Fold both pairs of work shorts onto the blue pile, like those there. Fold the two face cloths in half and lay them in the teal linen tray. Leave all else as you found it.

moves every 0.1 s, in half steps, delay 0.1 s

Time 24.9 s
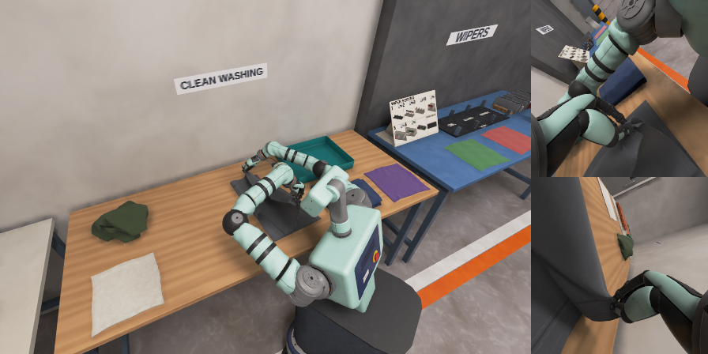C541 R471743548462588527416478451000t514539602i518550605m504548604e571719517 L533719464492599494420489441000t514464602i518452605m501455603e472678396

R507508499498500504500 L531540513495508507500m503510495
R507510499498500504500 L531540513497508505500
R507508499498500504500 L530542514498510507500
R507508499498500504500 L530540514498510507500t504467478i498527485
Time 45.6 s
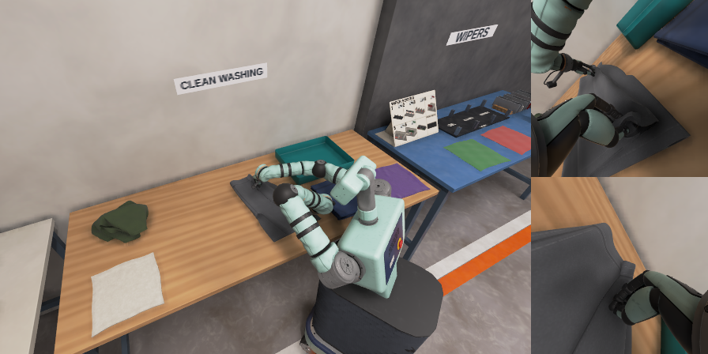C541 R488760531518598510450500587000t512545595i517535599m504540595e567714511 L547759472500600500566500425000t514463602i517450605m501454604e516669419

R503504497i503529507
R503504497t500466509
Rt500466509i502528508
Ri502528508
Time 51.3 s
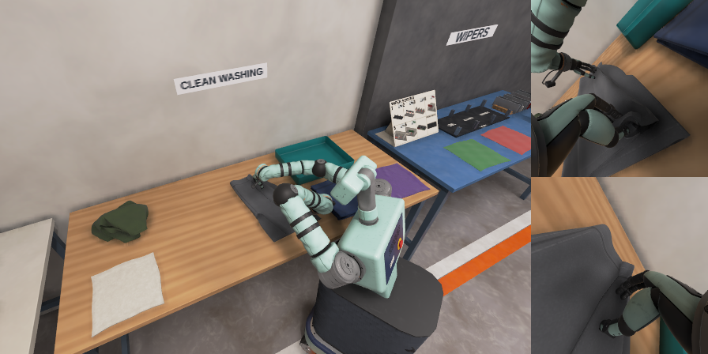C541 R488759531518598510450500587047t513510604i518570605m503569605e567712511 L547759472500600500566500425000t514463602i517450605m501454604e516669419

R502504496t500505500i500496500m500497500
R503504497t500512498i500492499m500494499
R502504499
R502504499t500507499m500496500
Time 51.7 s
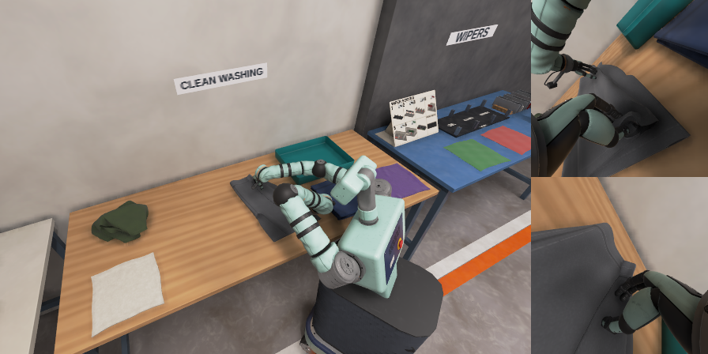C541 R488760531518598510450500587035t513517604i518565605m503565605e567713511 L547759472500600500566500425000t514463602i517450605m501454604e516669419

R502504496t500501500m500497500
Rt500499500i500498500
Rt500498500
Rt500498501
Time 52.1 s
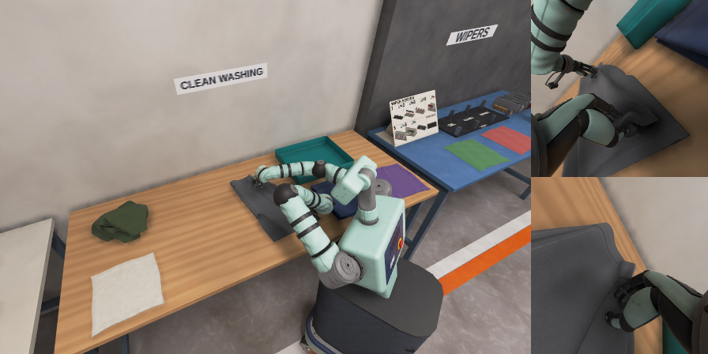C541 R488761531517598511450499587027t512522604i517561605m503561605e567713511 L547759472500600500566500425000t514463602i517450605m501454604e516669419

Rt500497501i500499501m500500501
Rt500501500i500497500m500499500
Rt501508498i500493499m500496499
R503500497t502516495i500487497m500493498
Rt503524492i500482495m500491498
Rt503526488i500480493m500489497
Rt502517492
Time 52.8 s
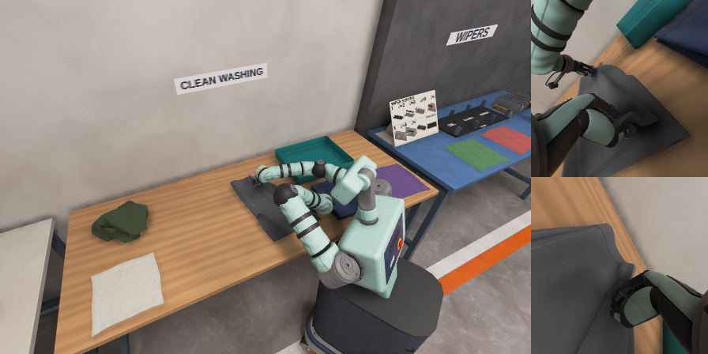C541 R488761531518598510450500587000t514539599i517548602m503552603e567714511 L547759472500600500566500425000t514463602i517450605m501454604e516669419

Rt501509497i499490497m500494499
Rt499481508i500507504m500506504
R502498496t499483507i499505503m500505504
hold
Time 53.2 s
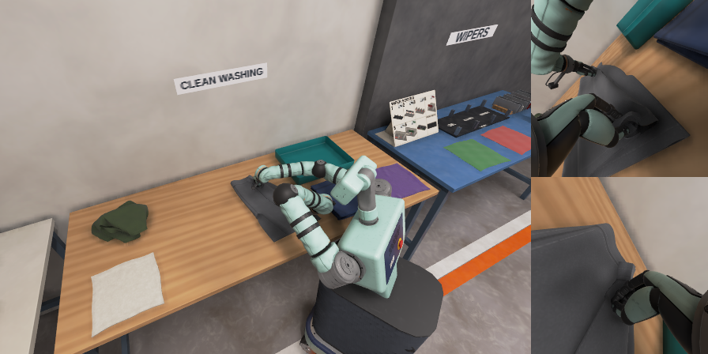C541 R488761531518598510450500587000t513536601i518548604m503550604e567713511 L547759472500600500566500425000t514463602i517450605m501454604e516669419

Rt500497501i500503501
Rt501505499i500499500m500499499
Rt501511497i500496499m500497499
Rt502517494i500492497m500495498
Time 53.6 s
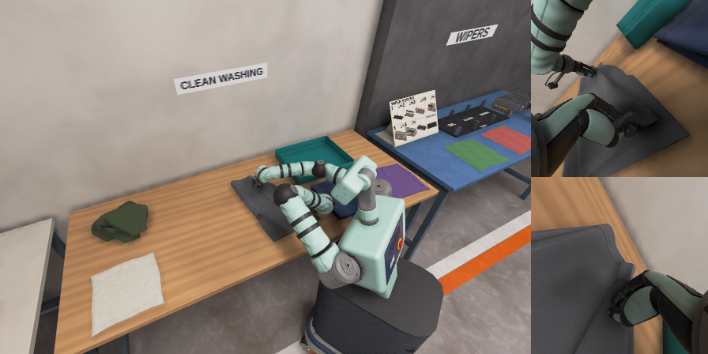C541 R488761531518598510450500587005t513532603i517548604m503551605e567713511 L547759472500600500566500425000t514463602i517450605m501454604e516669419

Rt503520490i500488494m500493497
Rt503521489i499485493m500493497
Rt505524484i499481490m501492496
Rt500488505i498505502m500504503
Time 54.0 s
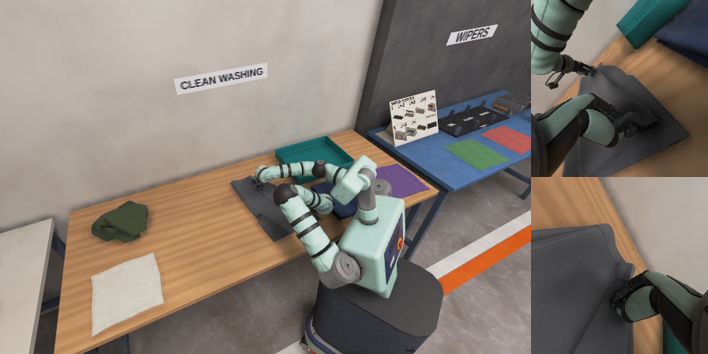C541 R488761531518598510450500587000t513545599i520543603m503545603e567714511 L547759472500600500566500425000t514463602i517450605m501454604e516669419

Rt500489507i498504504m500500503
Rt501490506i500503503m500499502
Rt501494504i500499501m500497501
Rt501496503i500497500m500496500
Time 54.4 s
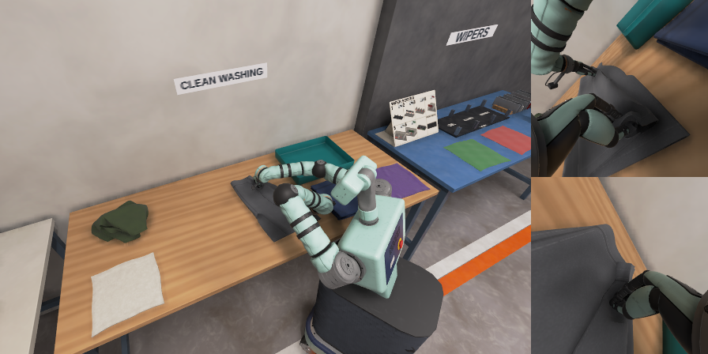C541 R488761531518598510450500587000t511544602i518544605m503544605e567713511 L547759472500600500566500425000t514463602i517450605m501454604e516669419

Rm500495500
Rt501498502i500497500m500494500
Ri500496499
Rt502500500i499497499m501496498
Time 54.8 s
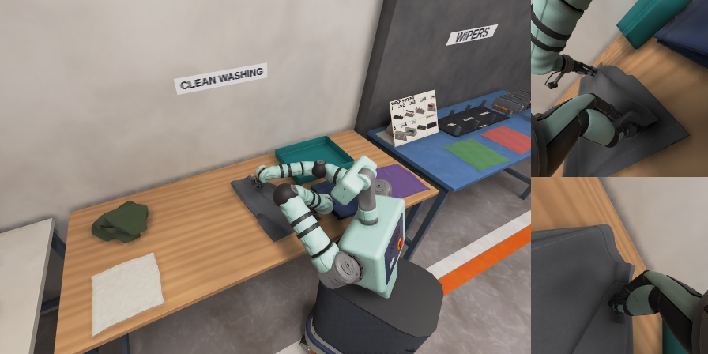C541 R488761531518598510450500587000t511542603i519542605m502541607e567713511 L547759472500600500566500425000t514463602i517450605m501454604e516669419

R502498499t504517493i497487494m502490495
Rt506530482i496478487m502486491
Rt507536475i495474483m503483489
Rt507533476i495476484m502486491
Rt508527479m501492494
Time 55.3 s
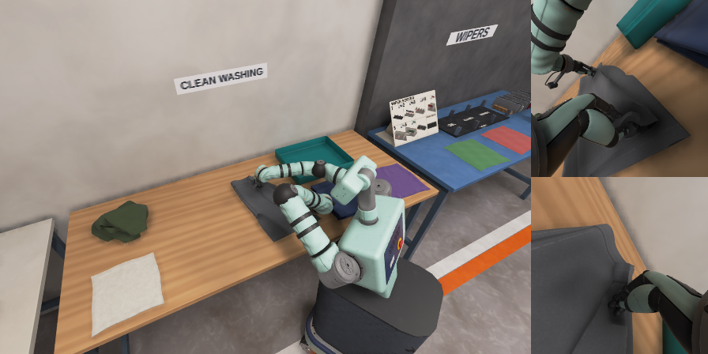C541 R488761531518598510450500587000t511551600i518537603m504533602e567713511 L547759472500600500566500425000t514463602i517450605m501454604e516669419

Rt508525481
R503494497t507523483i496480487m501494496
Rt505507495i498491495m500504501 Li499528485
R502492496t503492503i499500500m499508503
R502490496t501477505i501511502m499512503
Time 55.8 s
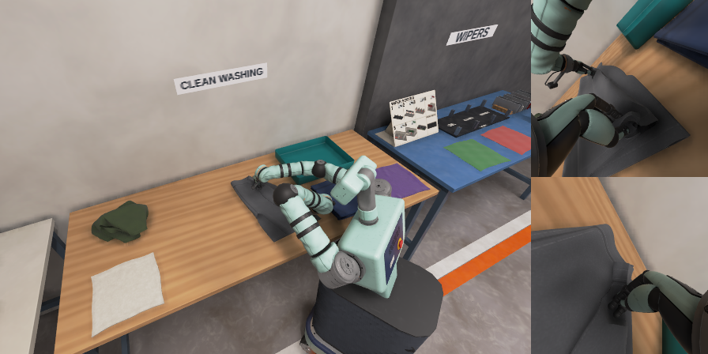C541 R488760531518598510450500587000t511553599i518537603m504533601e567713511 L547759472500600500566500425000t514463602i517450605m501454604e516669419

R503490497t501481505i500507501m499512504
R503492497t501477506i500511502m499517505
R503492497t501482507i501509503m499514506
R505490496t501476507i500514503m499515506
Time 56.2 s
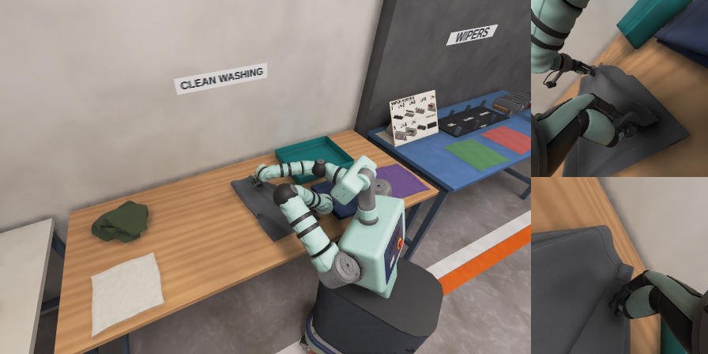C541 R488759531518598510450500587000t512549598i518539602m504534599e567713511 L547759472500600500566500425000t514463602i518450605m501454604e516669419

R503488497t501470507i501519503m499524507
R503482497t502469507i501523503m498529507 L502494499
R503478497t501464508i502529505m498535508 L500490497
R503476497t500460508i503534506m498538508 L500490497
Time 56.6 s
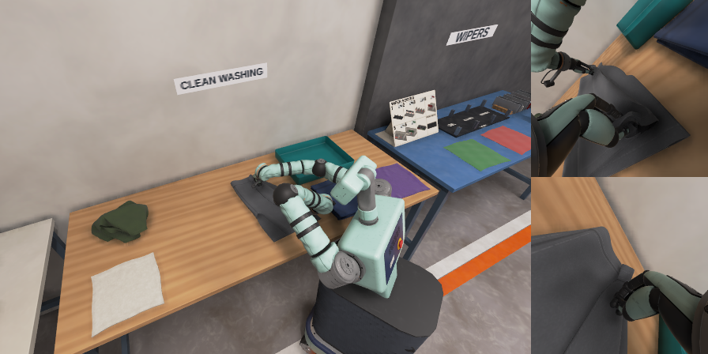C541 R488757531518598510450500587000t512549596i518540600m504537596e568712511 L547759472500600500566500425000t514463602i518450605m501454604e516669419

R503476497t498448507i504539507m498538510 L502490499
R503476497t497450507i503535506m498538509 L502488499
R503476497500496500500t500498499i498493500m501493501 L502486499
R506478498498482501500t501508499i497489499m501490500 L503482497500502500500
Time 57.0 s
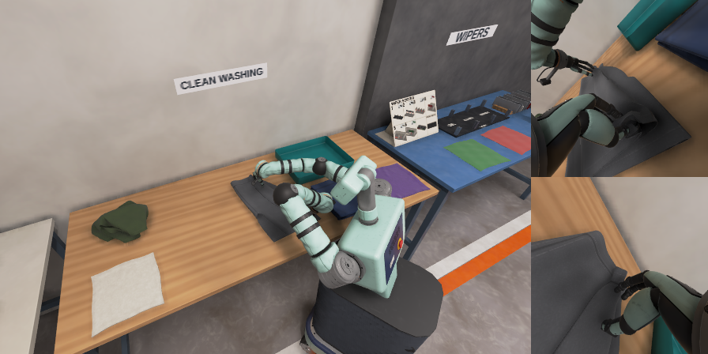C541 R488753531518598510450500587057t510506604i521576607m502575605e568710512 L547757472500600500566500425000t514463602i518450605m501454604e516667418

R510480500497472503500t502492499i498509498m501508499 L504478499498504501500
R513480500495470504500t501485500 L506478498
R513482500494468502500t501499500i500501499m500500499 L507476499500502503500
R511482501494468502500t501502501i499497499m501497500 L504476499500504503500
